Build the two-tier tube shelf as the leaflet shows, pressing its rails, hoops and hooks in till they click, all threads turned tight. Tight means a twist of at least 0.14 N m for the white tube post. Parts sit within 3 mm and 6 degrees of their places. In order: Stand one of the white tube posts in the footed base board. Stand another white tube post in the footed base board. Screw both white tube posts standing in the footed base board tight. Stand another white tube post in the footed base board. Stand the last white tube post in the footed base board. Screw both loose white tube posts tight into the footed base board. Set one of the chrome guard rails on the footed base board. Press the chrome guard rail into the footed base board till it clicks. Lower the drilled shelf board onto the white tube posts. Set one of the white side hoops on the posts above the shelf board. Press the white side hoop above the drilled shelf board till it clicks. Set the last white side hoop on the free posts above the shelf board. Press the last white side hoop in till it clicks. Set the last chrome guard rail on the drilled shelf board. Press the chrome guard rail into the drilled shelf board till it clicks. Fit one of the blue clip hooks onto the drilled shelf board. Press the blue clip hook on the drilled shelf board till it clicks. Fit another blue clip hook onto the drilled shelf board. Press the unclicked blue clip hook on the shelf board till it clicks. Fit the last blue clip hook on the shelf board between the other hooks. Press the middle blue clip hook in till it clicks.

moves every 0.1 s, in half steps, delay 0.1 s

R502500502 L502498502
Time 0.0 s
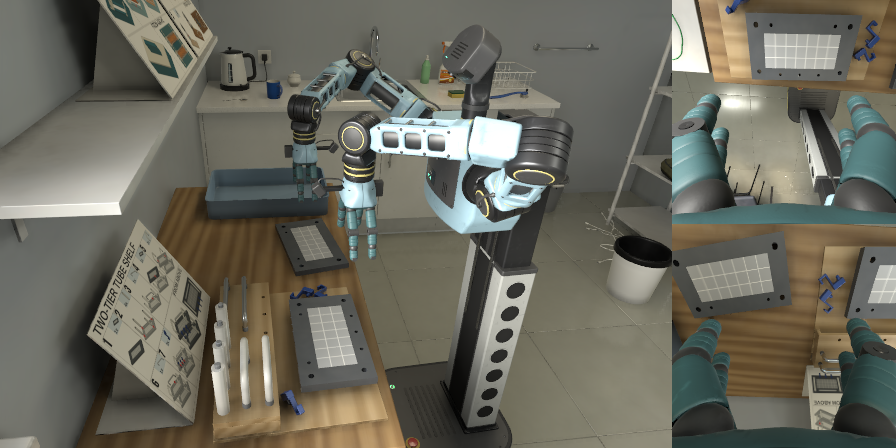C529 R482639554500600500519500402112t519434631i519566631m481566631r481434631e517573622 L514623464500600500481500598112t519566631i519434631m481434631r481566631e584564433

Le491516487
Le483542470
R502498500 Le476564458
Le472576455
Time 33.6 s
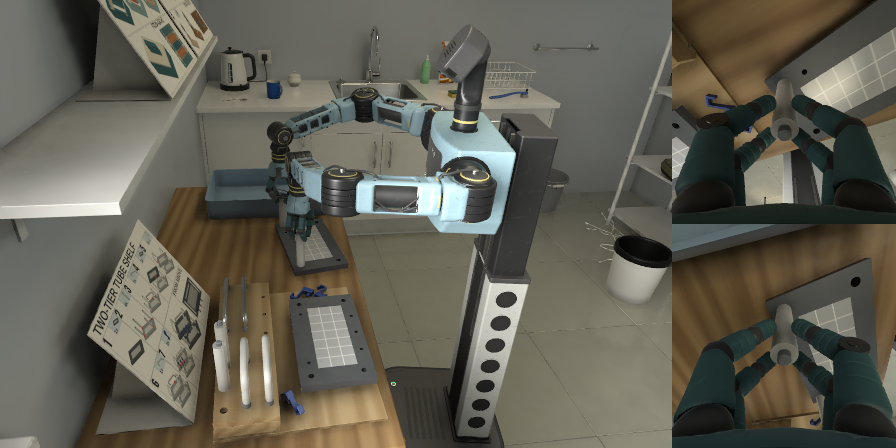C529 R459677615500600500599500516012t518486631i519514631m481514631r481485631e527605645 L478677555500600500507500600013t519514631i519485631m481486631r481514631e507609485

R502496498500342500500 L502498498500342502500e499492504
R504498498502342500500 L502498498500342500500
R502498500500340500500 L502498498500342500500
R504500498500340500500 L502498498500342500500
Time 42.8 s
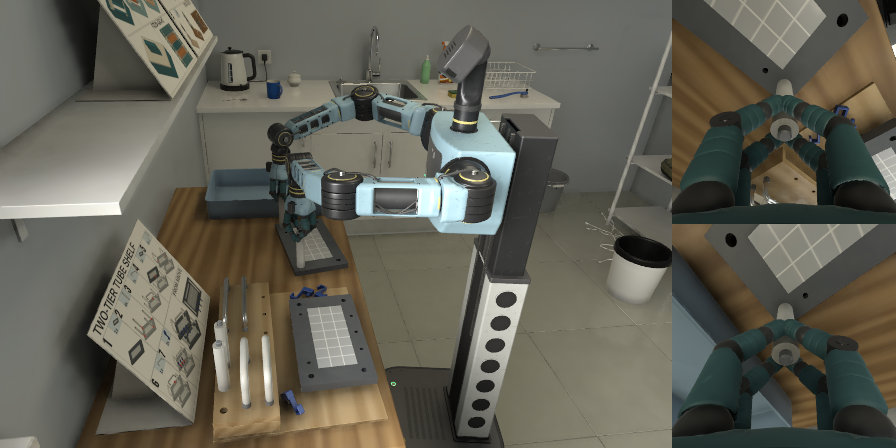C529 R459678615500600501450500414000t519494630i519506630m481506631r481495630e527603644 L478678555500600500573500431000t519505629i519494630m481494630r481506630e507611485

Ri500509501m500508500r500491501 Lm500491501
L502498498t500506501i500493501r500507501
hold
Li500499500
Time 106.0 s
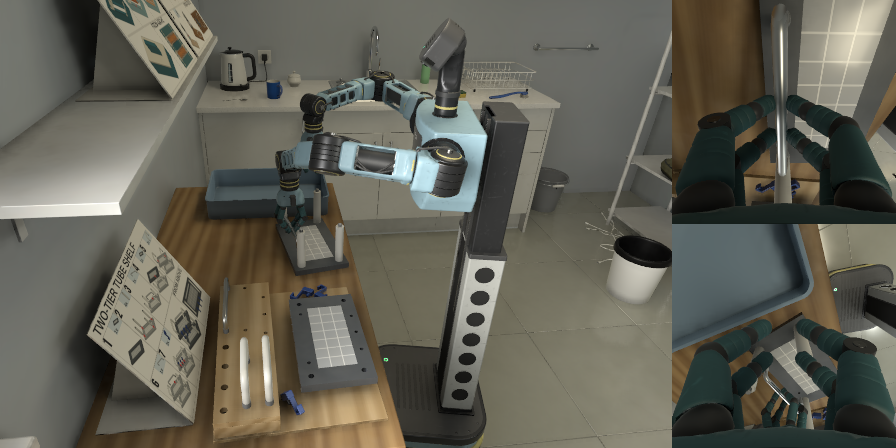C529 R483661642500600500597500474022t518481631i519519631m481519631r481481631e543600690 L469689586503600496595499531006t519508631i519486631m481487630r481509630e500603524

hold
hold
hold
L502504498
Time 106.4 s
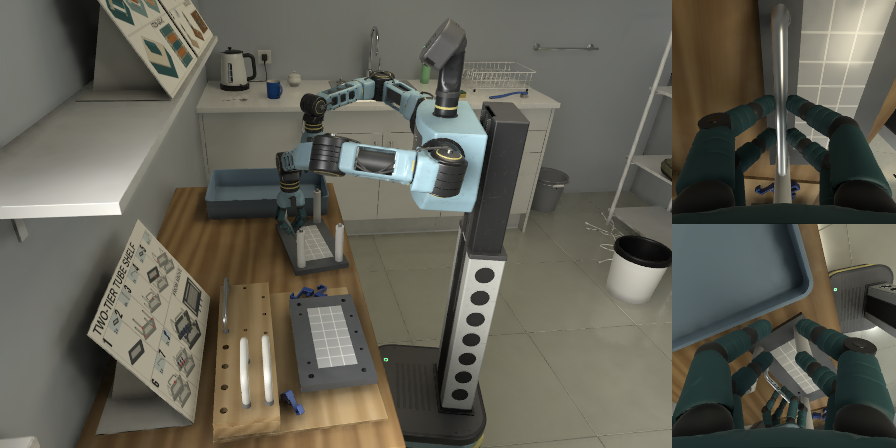C529 R483661642500600500597500474022t518481631i519519631m481519631r481481631e543600690 L469689586502600497595499531006t519508631i519486631m481487630r481509630e500604524

L502512498
L502516498
L502518500500502500500
L504518497
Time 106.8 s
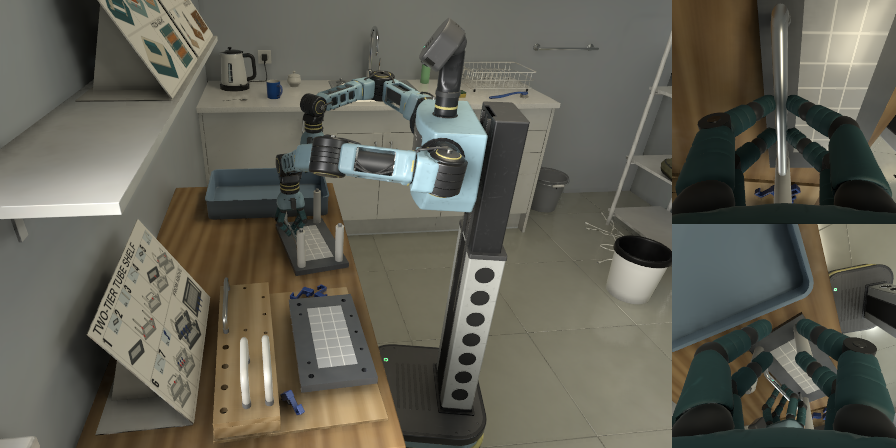C529 R483661642500600500597500474022t518481631i519519631m481519631r481481631e543600690 L469691586502600497595499531006t519508631i519486631m481487630r481509630e500605525

L504518497
hold
hold
hold
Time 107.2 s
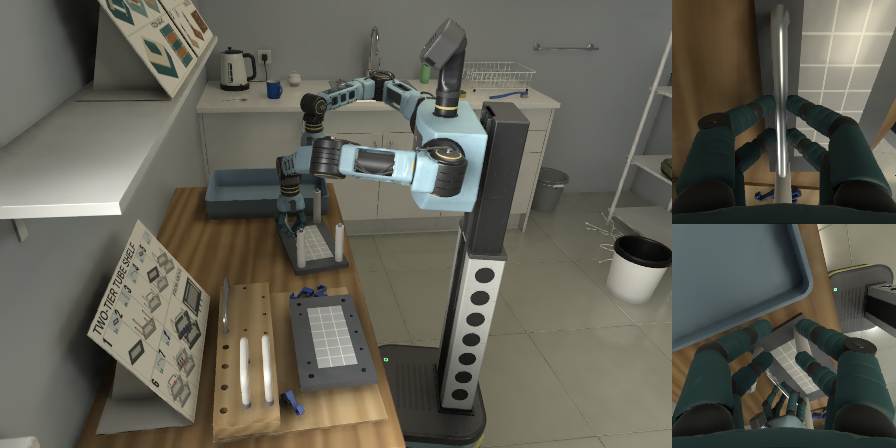C529 R484661642500600500597500474022t518481631i519519631m481519631r481481631e543600690 L469693586502600497595499531006t519508631i519486631m481487630r481509630e500606525

hold
L501496496
L503484495
L503474495
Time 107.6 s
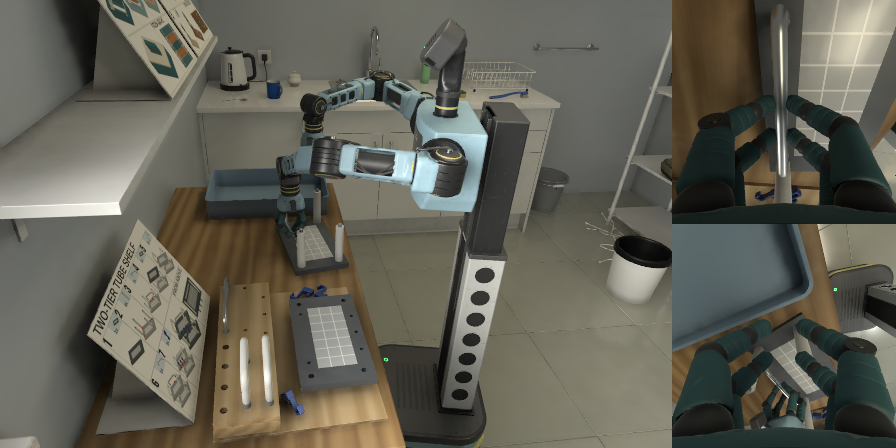C529 R483661642500600500597500474022t518481631i519519631m481519631r481481631e543600690 L469692586502600496595499530006t519508631i519486631m481487630r481509630e500606525

L504468497
L504474497
Lt499484491m500522489r500481491
hold
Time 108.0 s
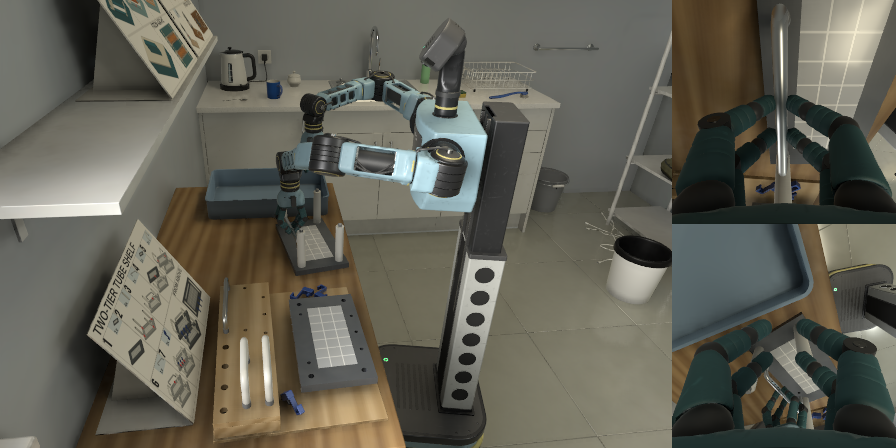C529 R484661642500600500597500475022t518481631i519519631m481519631r481481631e543600690 L469688586502600497595499530006t519508630i519486631m481487630r481509631e500603524

hold
hold
hold
L503500495508502499500
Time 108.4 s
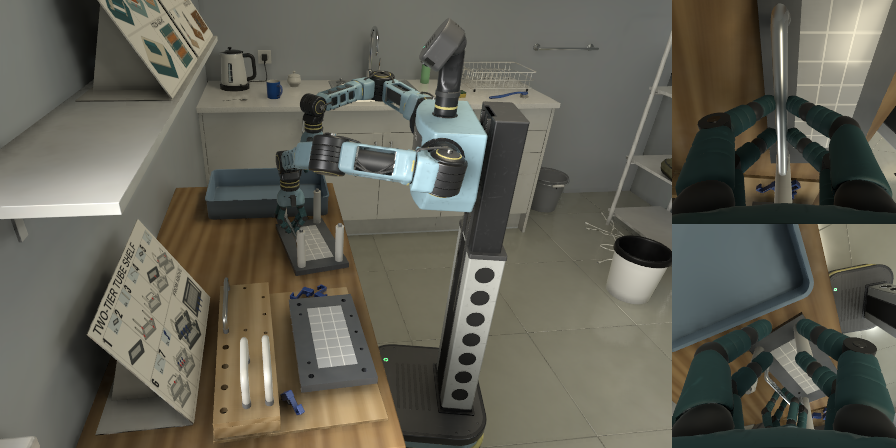C529 R483661642500600500597500474022t518481631i519519631m481519631r481481631e543600690 L469688586502600497595499530006t518508630i519486631m481487630r481509631e500603524

L503502493514502498500
L503502493514502500500
L501504494
L502508498
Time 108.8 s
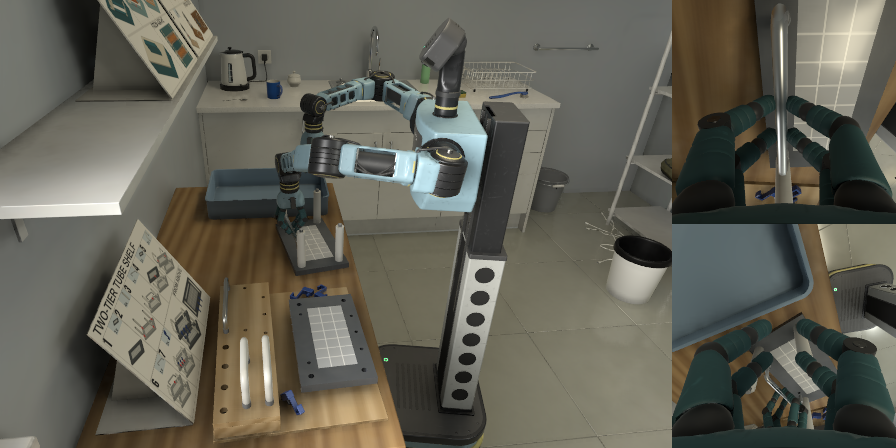C529 R483661642500600500597500474022t518481631i519519631m481519631r481481631e543600690 L469689585503600503596496529006t518508630i519486631m481487630r481509631e499604521

L502512500
L504516499
L502516498
hold
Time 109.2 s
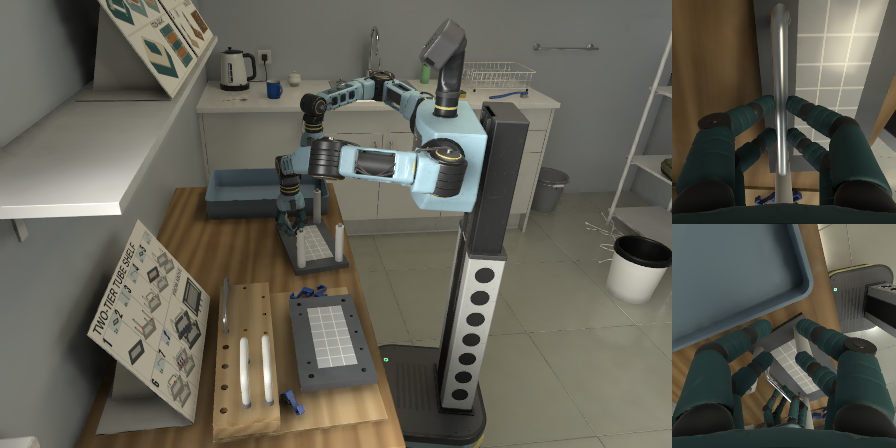C529 R483661642500600500597500474022t518481631i519519631m481519631r481481631e543600690 L469691585503600503596496529006t518508630i519486631m481487630r481509631e499605521

hold
hold
hold
L504492497
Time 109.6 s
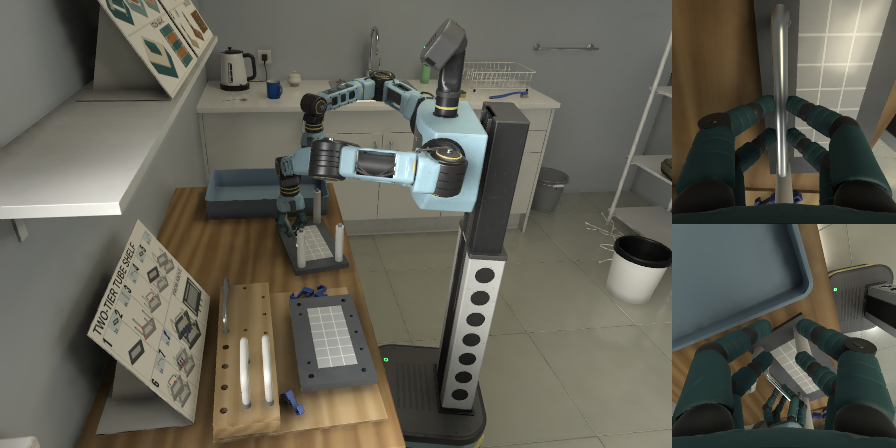C529 R484661642500600500597500474022t518481631i519519631m481519631r481481631e543600690 L469691585503600503596496529006t518508630i519486631m481487630r481509631e499605521

L504480497
L504478497
hold
hold
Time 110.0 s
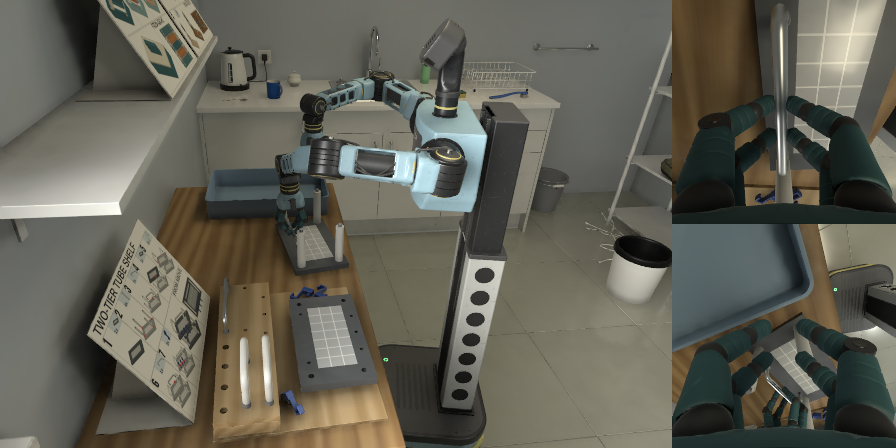C529 R483661642500600500597500475022t518481631i519519631m481519631r481481631e543600690 L469689585503600503596496529006t518508630i519486631m481487630r481509631e499604520

hold
hold
L502472498e500484502
L502450498e503468495
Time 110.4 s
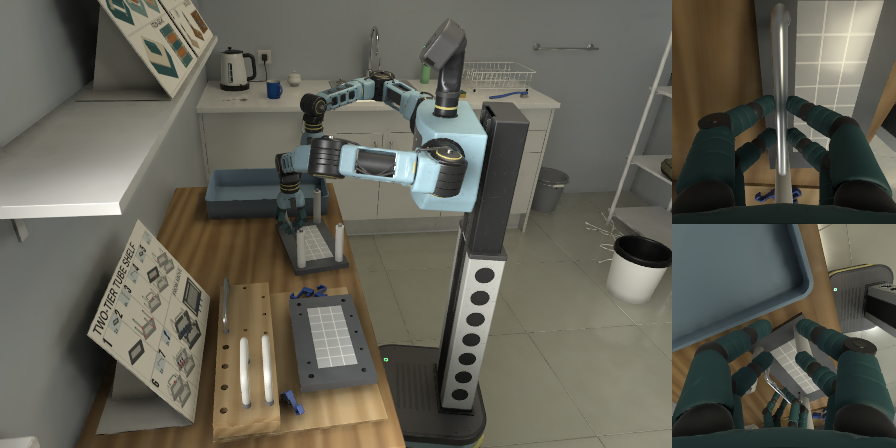C529 R483661642500600500597500474022t518481631i519519631m481519631r481481631e543600690 L469688585503600503596496529006t518508630i519486631m481487630r481509631e499603520

L501450496
L503472495
L503510495
L501534496
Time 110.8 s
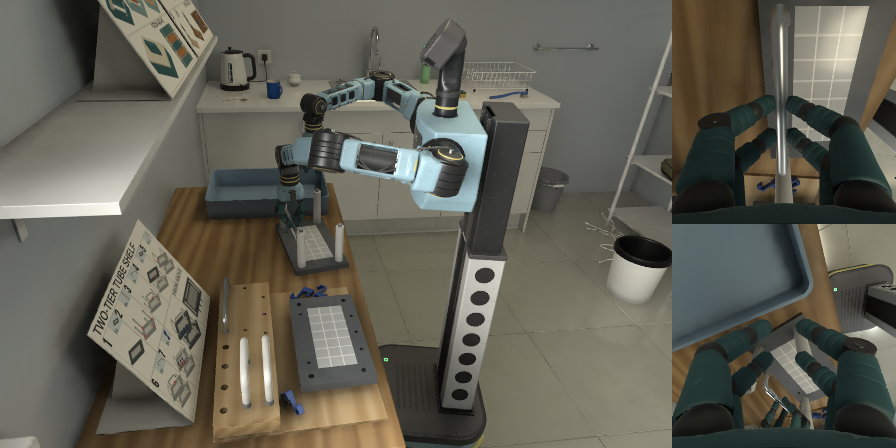C529 R484661642500600500597500474022t518481631i519519631m481519631r481481631e543600690 L469683585503600503596497529006t518508630i519486631m481487630r481509631e499599519

L502534498
L502520498
hold
L504500497500500502500t501484492i500526486
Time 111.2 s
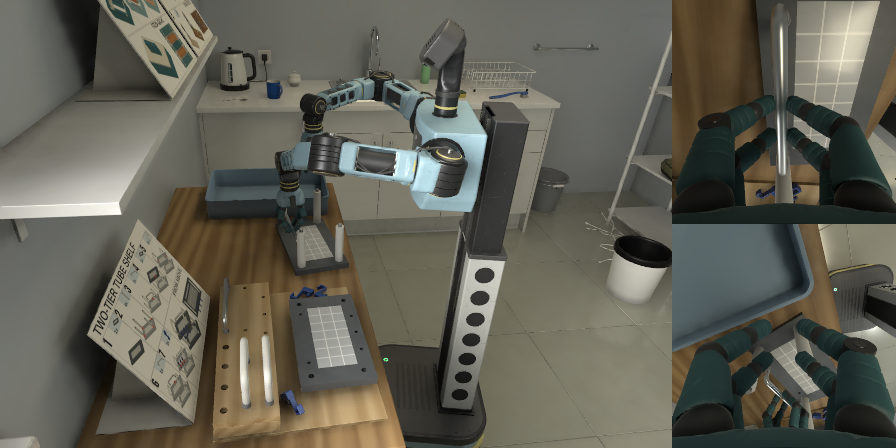C529 R483661642500600500597500474022t518481631i519519631m481519631r481481631e543600690 L469687585503600503596496529006t518508630i519486631m481487630r481509631e499602520

hold
hold
hold
L502504500497500505500
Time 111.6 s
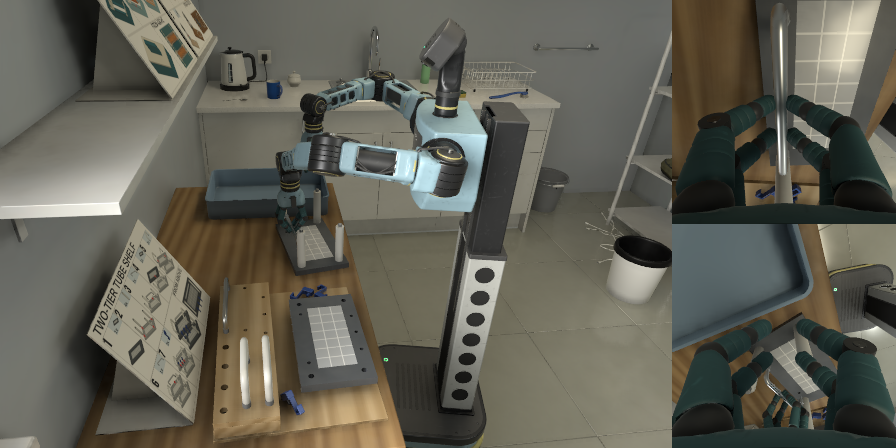C529 R483661642500600500597500474022t518481631i519519631m481519631r481481631e543600690 L469687585502600503596497529006t519508630i519486631m481487630r481509631e499602520

L502510500495502509500
L504516501492502514500
L504516501492500514500
hold
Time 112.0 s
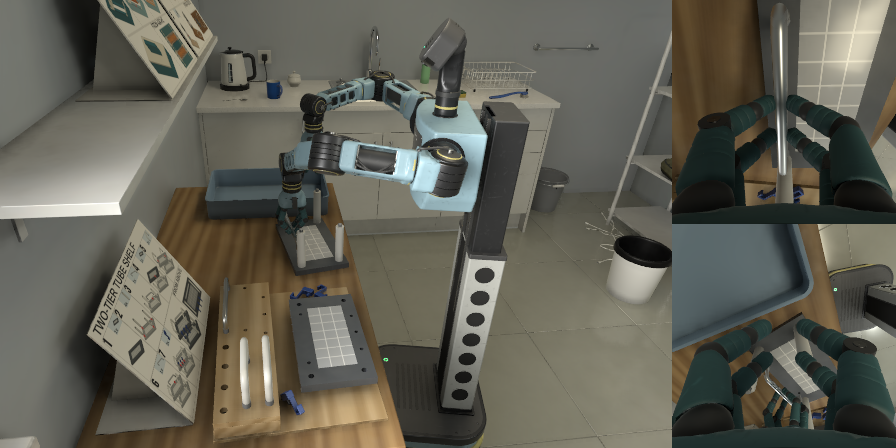C529 R483661642500600500597500474022t518481631i519519631m481519631r481481631e543600690 L469689585497600500596503529006t519508630i519486631m481487630r481509631e499601522

L504504499497500507500
L502500498
hold
hold
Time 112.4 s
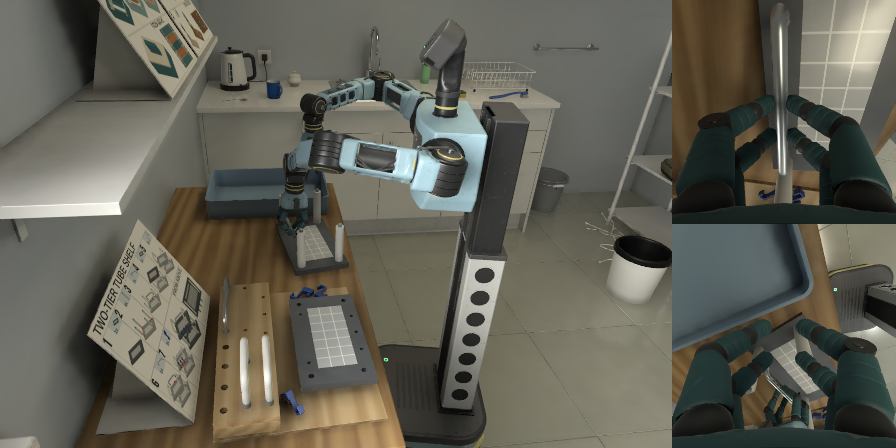C529 R483661642500600500597500474022t518481631i519519631m481519631r481481631e543600690 L469690585494600498596506529006t519508630i519486631m481487630r481509631e500601523

hold
L504500497
L504504497
L504506497
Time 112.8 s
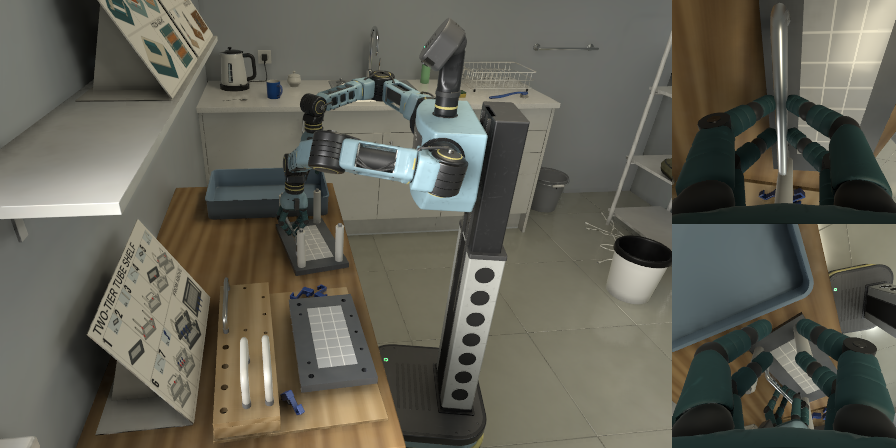C529 R483661642500600500597500474022t518481631i519519631m481519631r481481631e543600690 L469690585494600498596506529006t519508630i519486631m481487630r481509631e500601523

L504508497
L502510498
L502512498
L502514498
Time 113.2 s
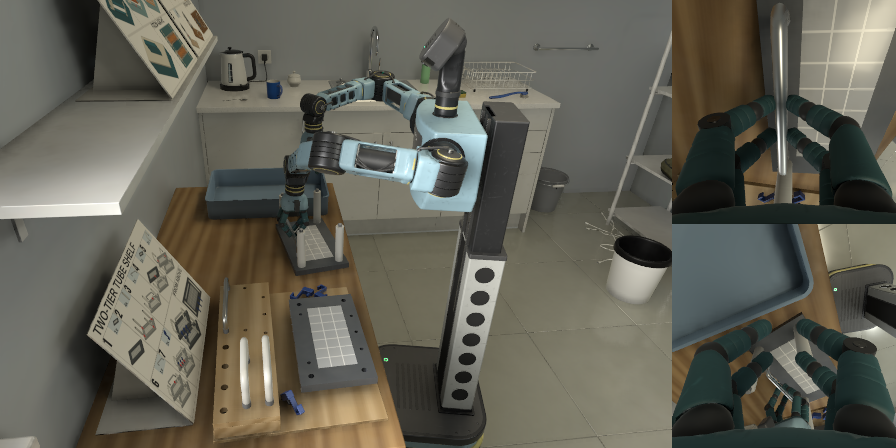C529 R483661642500600500597500474022t518481631i519519631m481519631r481481631e543600690 L470692585494600498596506529006t519508630i519486631m481487630r481509631e500602523

L502514498
hold
hold
hold
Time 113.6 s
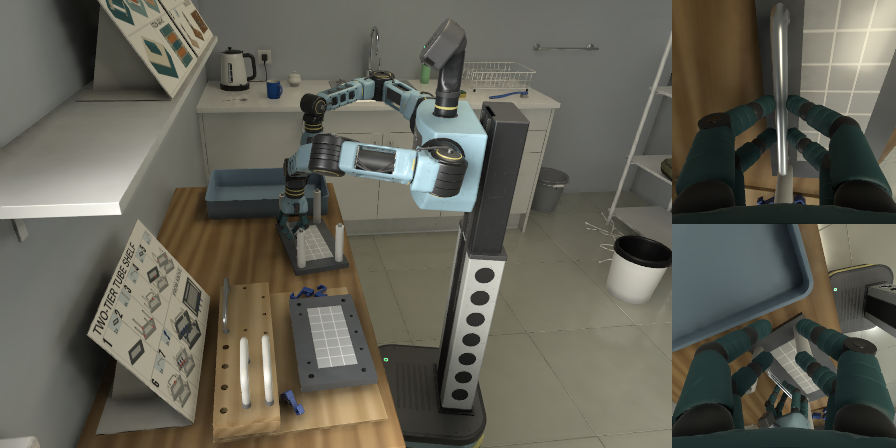C529 R483661642500600500597500474022t518481631i519519631m481519631r481481631e543600690 L469694585494600498596506529006t519508630i519486631m481487630r481509631e499603523

Lt499488495i500520490m500517493r500485493
Lt500496498i500507497m500506498r500495498
L502502498t500501500i500499500m500499500r500501500
Lt500503500i500497500m500497500r500503500
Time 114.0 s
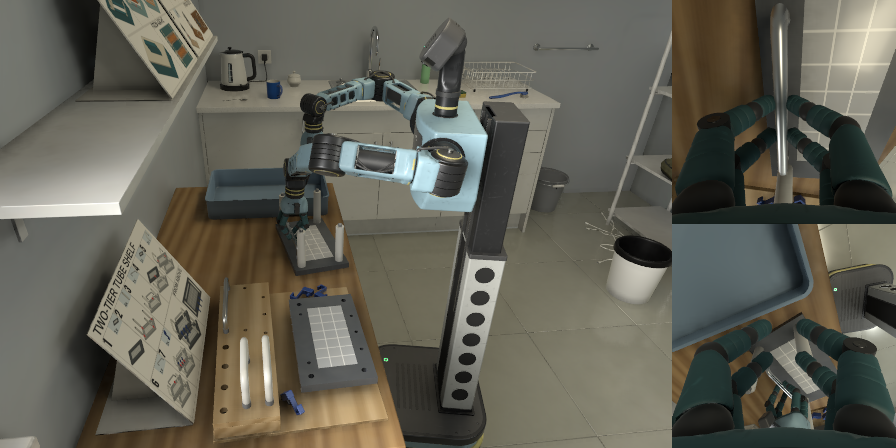C529 R483661642500600500597500474022t518481631i519519631m481519631r481481631e543600690 L469694585494600498596506529008t519509630i519485631m481486631r481510631e499603523

Lt500505500i500495500m500495500r500505500
hold
Lt500504500i500499500m500498500r500505500
Lt500504500i500502500m500501500
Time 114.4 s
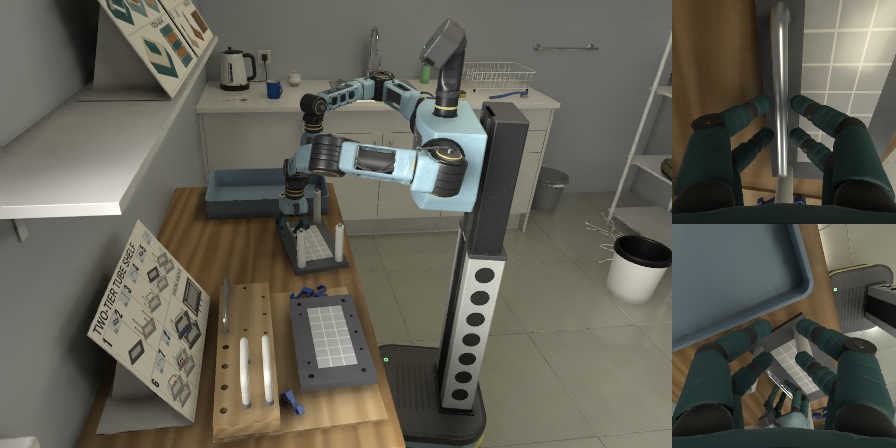C529 R483661642500600500597500475022t518481631i519519631m481519631r481481631e543600690 L469694585494600498596506529017t519514630i519481631m481481631r481515631e499603524

Li500502500
hold
L502496498502500498500
L500480498503498493500
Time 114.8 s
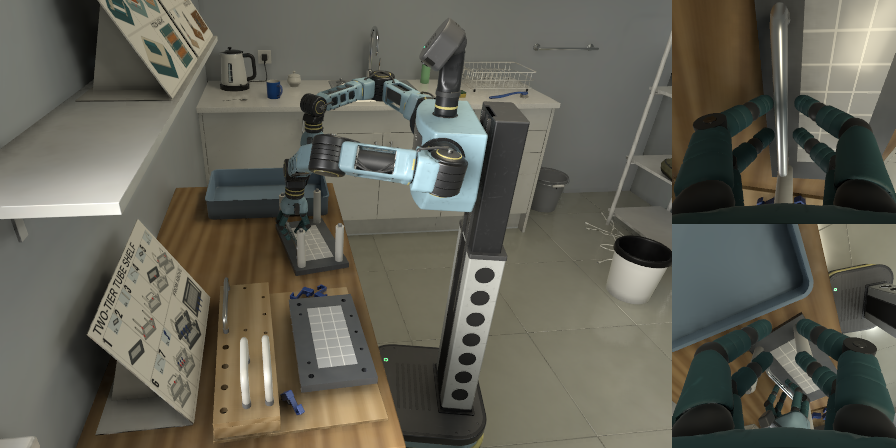C529 R483661642500600500597500474022t518481631i519519631m481519631r481481631e543600690 L469694585494600498596506529018t519517630i519483631m481483631r481517631e499603523

L496466499504494487500
L496468499504494489500m500499500
L498480498
hold
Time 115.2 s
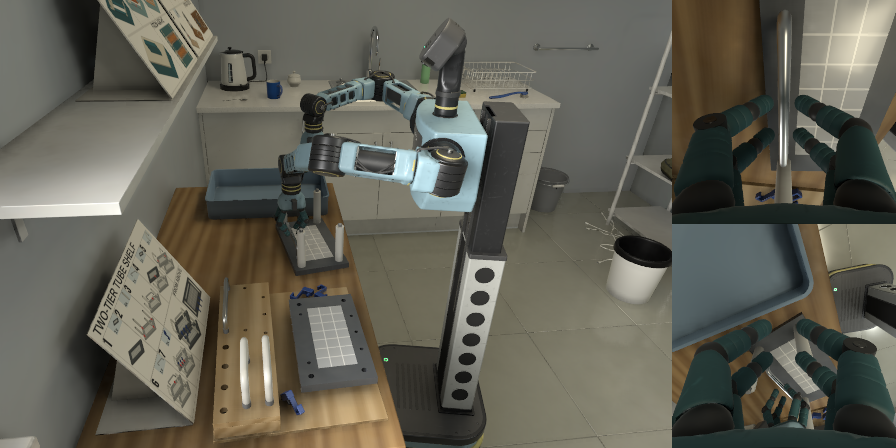C529 R483661642500600500597500474022t518481631i519519631m481519631r481481631e543600690 L469690585500600500595500531018t519517630i519483631m481482631r481517631e499603522

Lt500496500i500504500m500504500r500495500
hold
L502496498i500504500r500495500
Lt500496500i500504500m500504500r500495500
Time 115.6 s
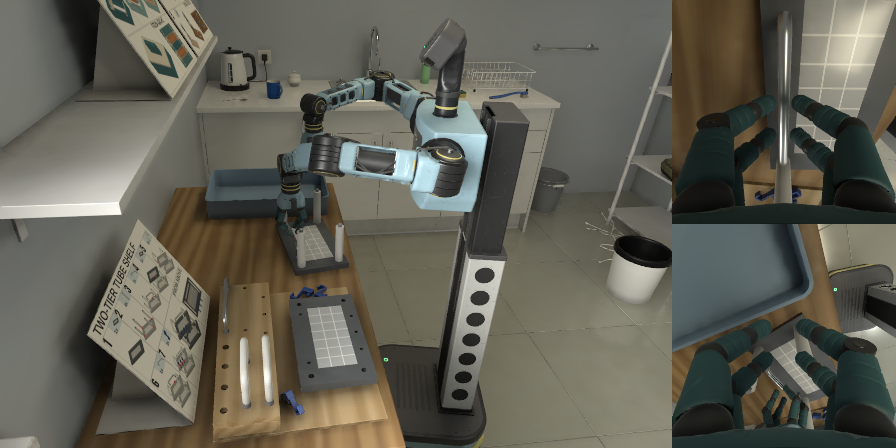C529 R483661642500600500597500474022t518481631i519519631m481519631r481481631e543600690 L469690585500600500595500531011t519514630i519486631m481486631r481513631e499603522

Li500504500m500504500r500495500
Lt500496500i500504500m500504500r500495500
Lt500496500i500504500m500504500r500495500
Li500504500m500504500r500495500
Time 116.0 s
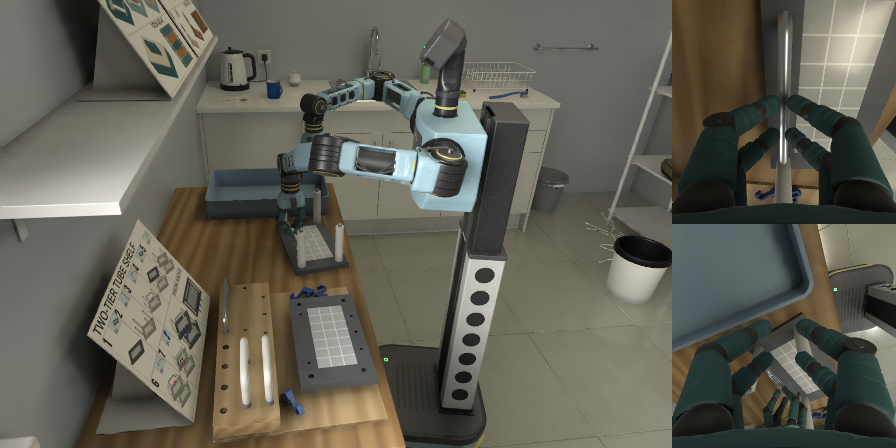C529 R483661642500600500597500474022t518481631i519519631m481519631r481481631e543600690 L469689585500600500595500531002t519509631i519491631m481490631r481507631e499603522

Lt500496500i500504500m500504500
Lt500496501i500504501m500504501
Lt499500500i500501500m500501500r500498499
L504502497t500492496i500513494m500513494r500486493
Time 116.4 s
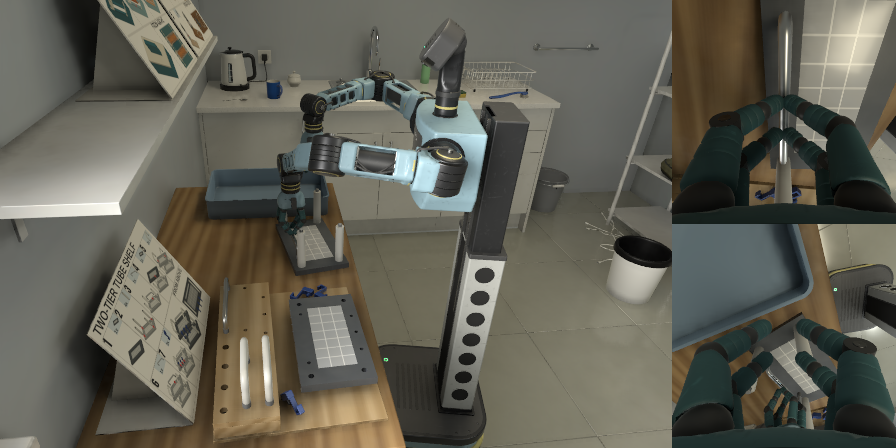C529 R483661642500600500597500474022t518481631i519519631m481519631r481481631e543600690 L469689585500600500595500531000t519507632i519493632m481492632r481506632e499603522

L504504497t500496498i500507497m500507497r500493497
L502506498t500493497i500511495m500511495r500489495
L502508498t500497499i500506498m500506498r500494498
L502510498i500505498m500505498r500495498
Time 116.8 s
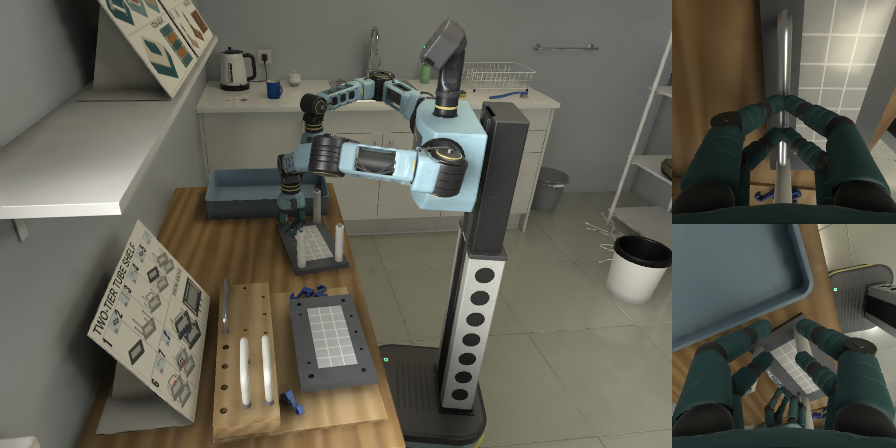C529 R483661642500600500597500474022t518481631i519519631m481519631r481481631e543600690 L469690585500600500595500531000t519506631i519494631m481493631r481505631e499603522

L502514498
L502518498t500495498i500509496m500509496r500490496
L502522498
L502526498t500494498m500510496r500489496
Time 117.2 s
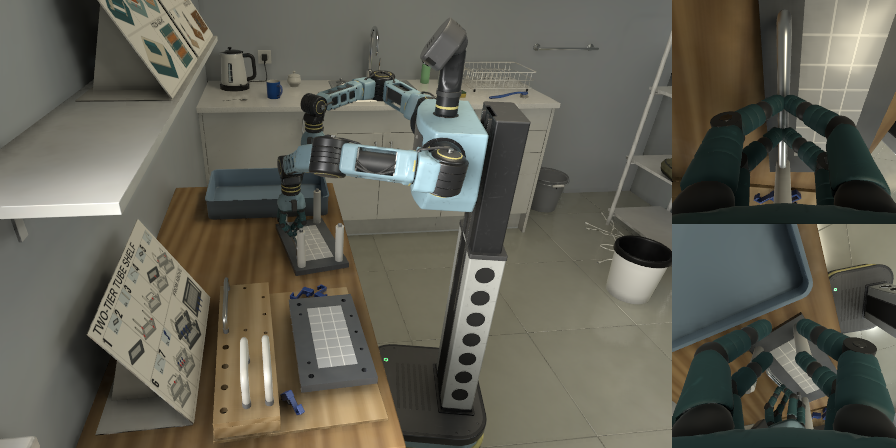C529 R484661642500600500597500475022t518481631i519519631m481519631r481481631e543600690 L469691585500600501595500531000t519506631i519494631m481493631r481504631e499604522

L500528498
L500530498
L500532498i500510496
L499528496
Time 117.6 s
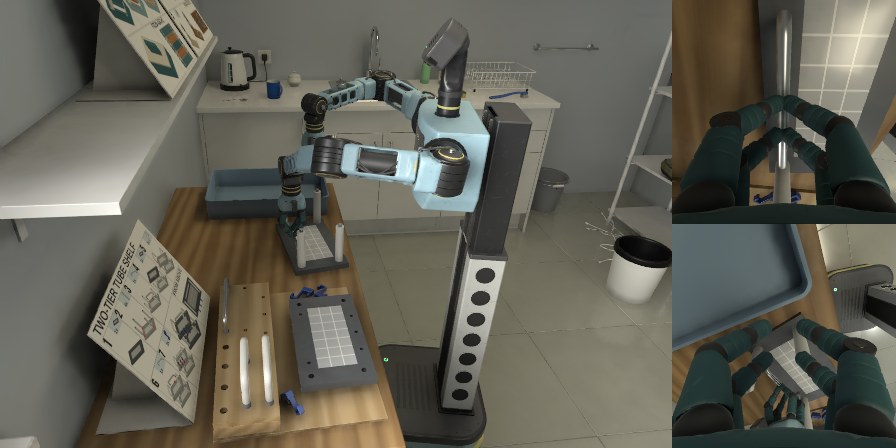C529 R484661642499600500597500475022t518481631i519519631m481519631r481481631e543600690 L469692585499600500595500532000t519505631i519493631m481493631r481504631e499605523

L499524496
L499512496
L499500496
L499484496
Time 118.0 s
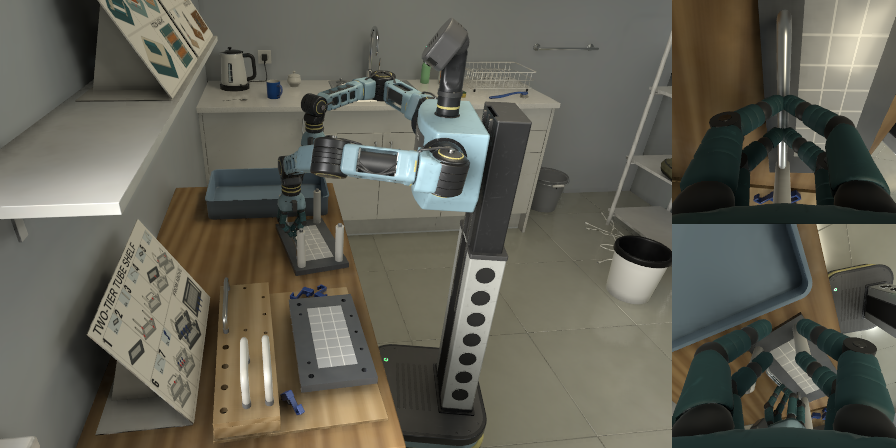C529 R484661642500600500597500475022t518481631i519519631m481519631r481481631e543600690 L469691585500600500595500531000t519505631i519494631m481493631r481505631e499605523

L502472498
L502466498
L504468497t500494497i500511495m500511495r500490494
L506480497t500493497i500512495m500512495r500489494
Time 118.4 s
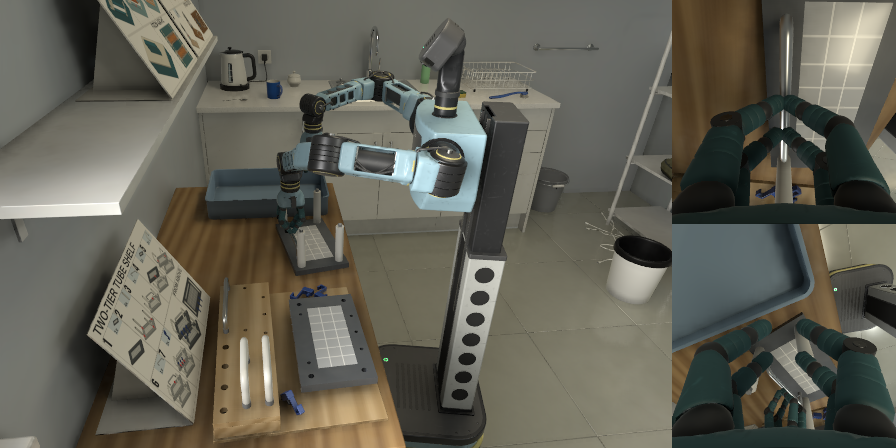C529 R483661642500600500597500474022t518481631i519519631m481519631r481481631e543600690 L469687585500600501595500531000t519505631i519494631m481492632r481504632e499602521

Lt500492496i500513493m500514493r500488493
Li500514493m500515493r500487493
R502500498 Lt500491495i500516492m500516492r500485492
Lt500490495i500517491m500517491r500484491
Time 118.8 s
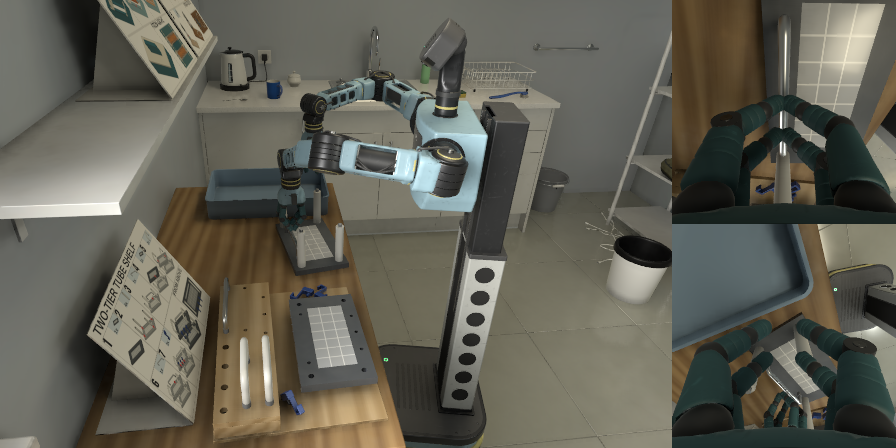C529 R483661642500600500597500474022t518481631i519519631m481519631r481481631e543600690 L469686585500600500595500531000t519505631i519494631m481493631r481504631e499601521

L502498498t500496498i500508496m500508496r500493496
R502498486500492502500t500488500i500512500m500512500r500488500 L502486498t500498499i500505498m500505498r500496498
R499498462499478504500t500481500i500519500m500519500r500481500 L502464498t500498499
R497498425499458508500 L501432496t500498499i500505498m500505498
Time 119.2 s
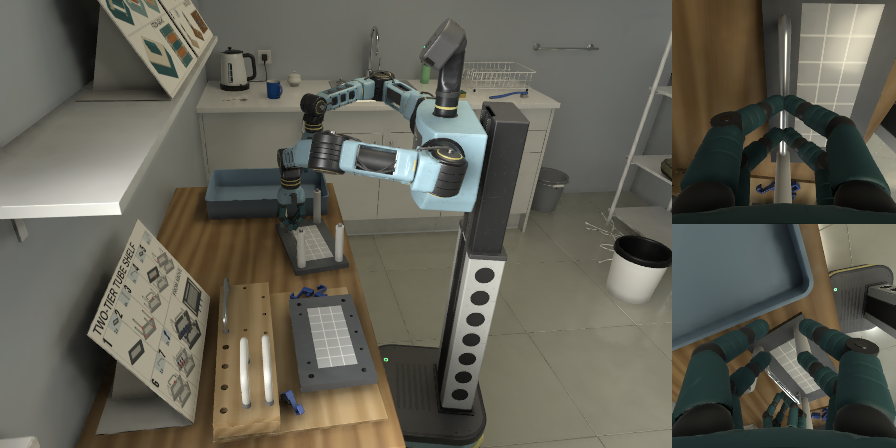C529 R483661640499600500598501478041t518471631i519528631m481528632r481472632e542600689 L469684585500600500595500531000t519506631i519494631m481493631r481505631e499600521

R494498387498438513500t500491500 L503398493i500504498e508444486
R493498359497422517500 L505384471502492498500t500501499i500501498m500501498r500499498
R492496341496412521500 L507388434505478495500t500514502i500487501m500487501r500514501
R493496335494406521500 L508418393511462492500t500526502i500472501m500473501r500529501
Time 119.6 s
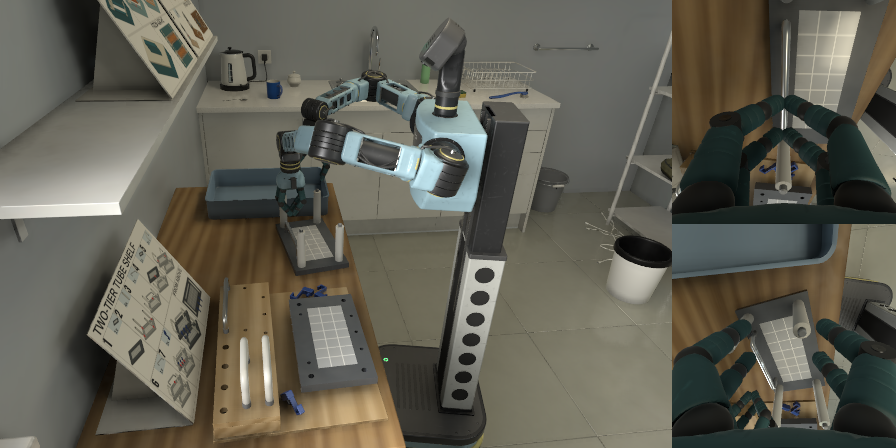C529 R482661621492600497598509517059t518462631i519538631m481538631r481462631e533599682 L469668582500600502594499535002t519510631i519492631m481490631r481508631e501590514

R492496331494404521500e425496422 L510454360512452490500t500529500i500469500m500470500r500532500
R490496329489404518500e428500415 L511484342514446487500m500479499
R488496329487404517500e434504412 L514500335514444485500i500489499
R488496331482402513500 L514506335516442485500r500504499
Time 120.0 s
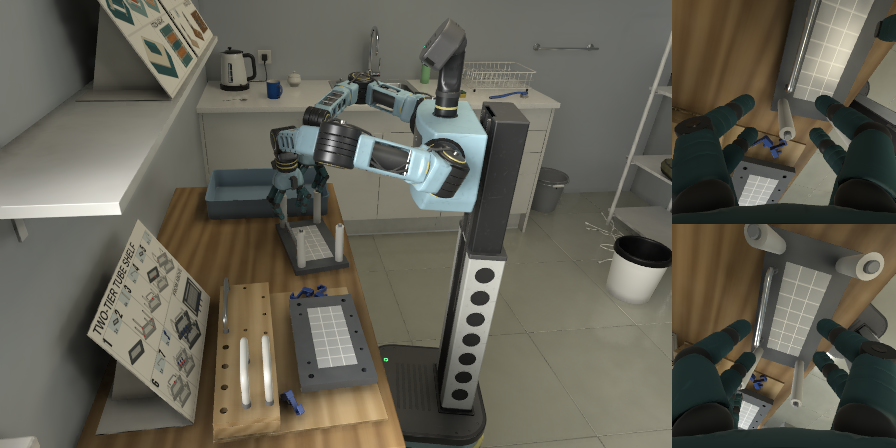C529 R480660593486598486574519564060t518462631i519538631m481538631r481462631e521598669 L470662559504599510580491559060t519538631i519462631m481462632r481538631e506587490

R491498333480402512500 L516506335516442487500e574518357
R490496337480406512500 L515508335514442487500
R489496346480410512500 L516506337514442487500t500499500i500501500m500501500r500499500
R490496366481424509500 L516508337514442485500e600554389
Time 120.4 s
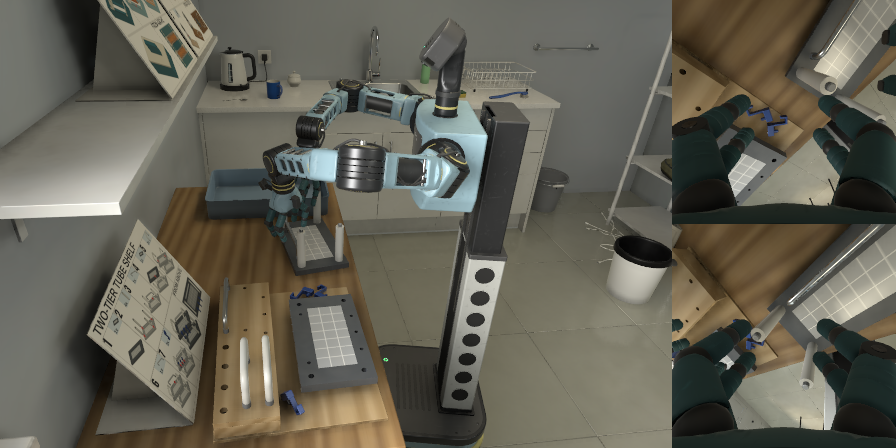C529 R478660566492595471530530591060t518462631i519538631m481538631r481462631e512602652 L472663532506598521556480580061t519539631i519461631m481461631r481539631e520590466

R494498395485440507500 L516508337514442485500
R496498434489460506500 L514510337514442487500
R498498466 L514510337514442487500
L514518349512446488500
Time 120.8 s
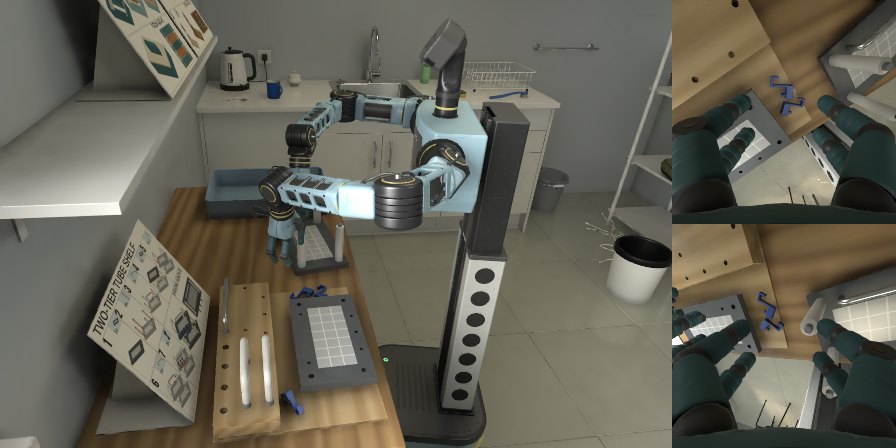C529 R477660551499593463503537593060t518462631i519538631m481538631r481462631e509606642 L474664506504595532527468591060t519538631i519462631m481462631r481538631e538600451

L515536365510452488500
L512562398506464491500
L509586435503478495500
L505592469
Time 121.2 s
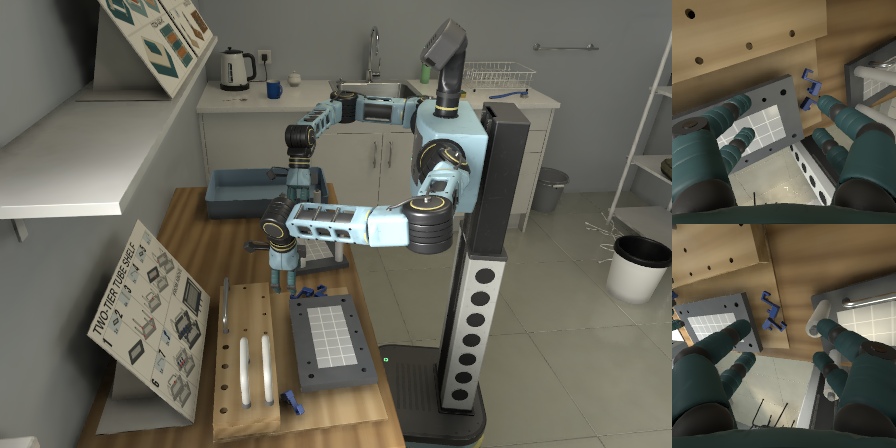C529 R477659551499593463502537593060t518462631i519538631m481538631r481462631e509606642 L475672487501593538504462592060t519538631i519462631m481462631r481538631e547606447

L502582489
L502558498498498500500
hold
L504512501
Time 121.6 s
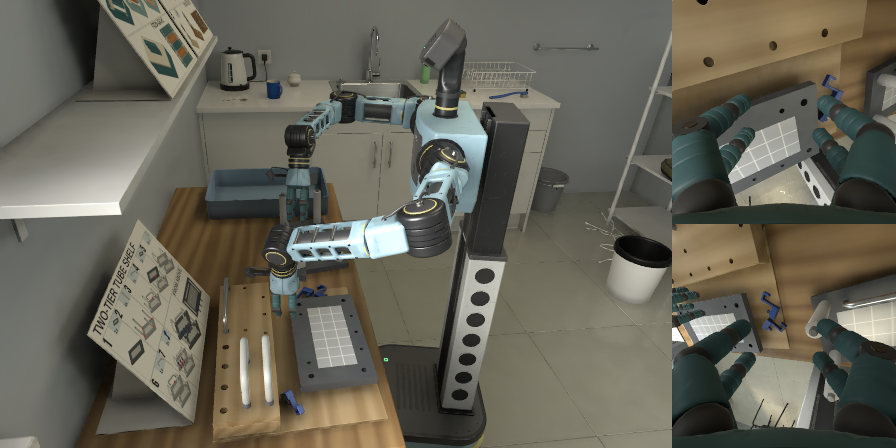C529 R477660551499593463502537593060t518462631i519538631m481538631r481462631e509606642 L475683486501593538502462593060t519538631i519462631m481462631r481538631e545607447

hold
hold
hold
hold
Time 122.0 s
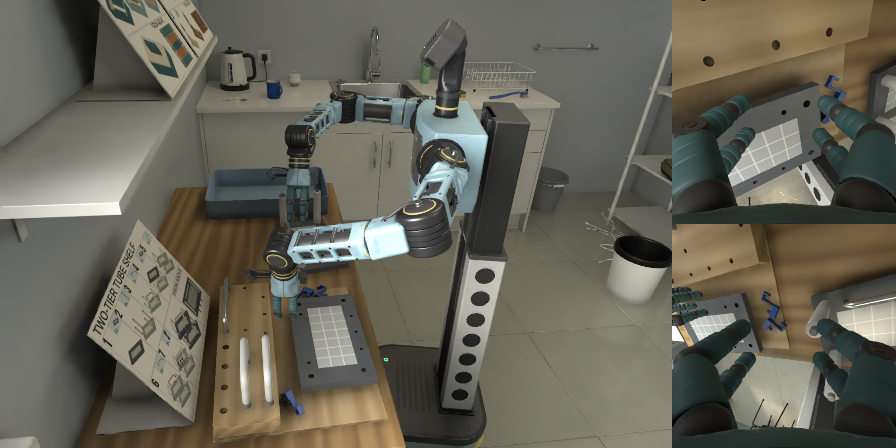C529 R477660551499593463502537593060t518462631i519538631m481538631r481462631e509606642 L475684486501593537502463593060t519538631i519462631m481462631r481538631e546608447

hold
R503500504 L503496504
L503496506
hold
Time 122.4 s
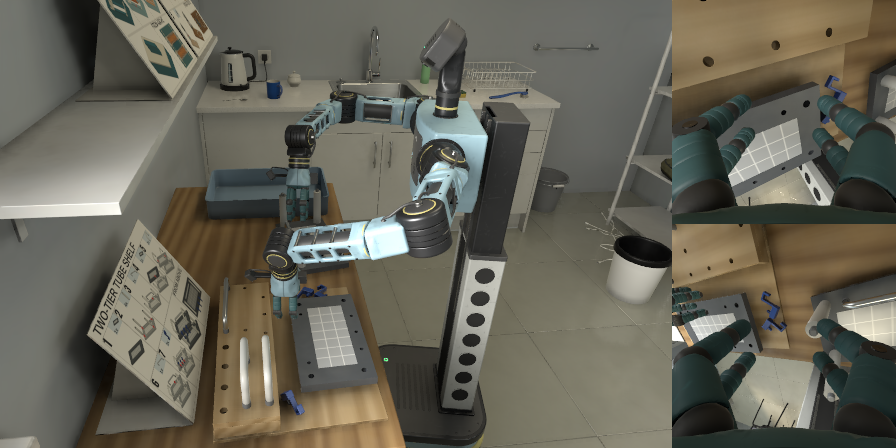C529 R477660551499593463502537593060t518462631i519538631m481538631r481462631e509606642 L475684486501593537502463593060t519538631i519462631m481462631r481538631e546608447

R503498504
hold
hold
B498503504
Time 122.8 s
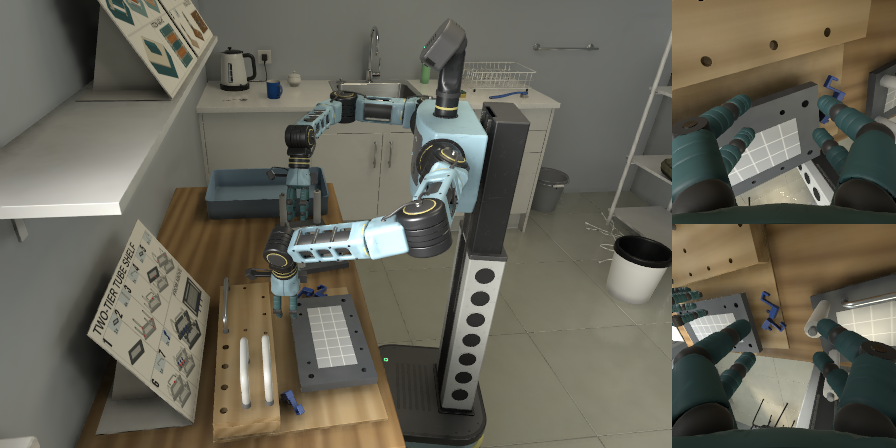C529 R477660551499593463502537593060t518462631i519538631m481538631r481462631e509606642 L475683486501593537502463593060t519538631i519462631m481462631r481538631e546608447

B493513515
B484526531
B476538545
R508498487 B472544553
